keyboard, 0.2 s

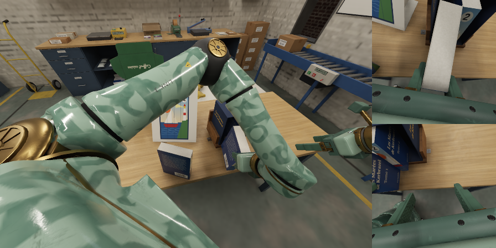R 426 361 262, -20 82 53, 93 -1 37, 80. L 204 425 253, -4 75 66, 100 0 6, 34. Base. Head 41 46. Camera 582, 0 72 70, 100 0 0

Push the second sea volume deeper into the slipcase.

L> a1 w9 x10
